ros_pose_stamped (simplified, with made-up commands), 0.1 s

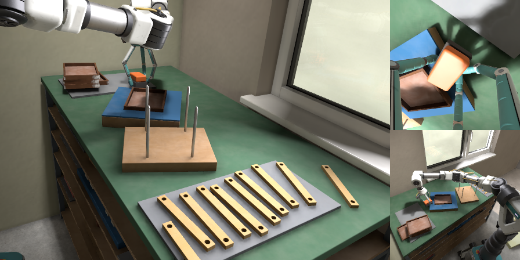R 548 -496 859, -22 -3 -97, 43 -90 -7, 35, tips 0 -44 199, 5 13 194, -4 13 194. Base. Camera -731 -482 1290, 88 -17 -44, -15 -99 8
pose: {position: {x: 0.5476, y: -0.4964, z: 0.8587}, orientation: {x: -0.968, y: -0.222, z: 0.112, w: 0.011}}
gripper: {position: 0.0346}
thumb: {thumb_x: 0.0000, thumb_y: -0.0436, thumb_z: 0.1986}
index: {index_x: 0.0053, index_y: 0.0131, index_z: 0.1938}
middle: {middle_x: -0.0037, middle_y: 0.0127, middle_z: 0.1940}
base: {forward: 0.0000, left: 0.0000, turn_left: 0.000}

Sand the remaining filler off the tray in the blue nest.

pose: {position: {x: 0.5278, y: -0.5034, z: 0.8583}, orientation: {x: -0.968, y: -0.223, z: 0.112, w: 0.010}}
gripper: {position: 0.0199}
thumb: {thumb_x: 0.0000, thumb_y: -0.0085, thumb_z: 0.1907}
index: {index_x: -0.0025, index_y: -0.0098, index_z: 0.1867}
middle: {middle_x: 0.0025, middle_y: -0.0102, middle_z: 0.1877}
base: {forward: 0.0000, left: 0.0004, turn_left: -0.001}
